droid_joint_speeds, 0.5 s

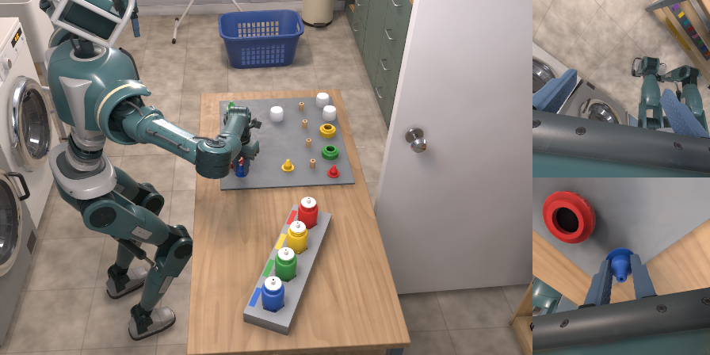R joints 104 75 -120 127 -97 75 18, 341 -314 855, 0 -1 -100, 54 -84 1, 25. L joints 117 87 -84 126 -68 115 -136, 286 367 1077, 1 0 -100, 0 -100 0, 110. Torso joints 356. Base. Camera -303 -1442 2017, 40 61 -68, 84 -55 0

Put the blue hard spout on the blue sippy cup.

[0.31, 0.68, 0.14, 0.01, 0.10, 0.49, -0.64, 0.81, 0.01, -0.01, 0.01, -0.01, 0.01, 0.01, 0.00, 0.00, -0.006, 0.000, 0.000, 0.000]
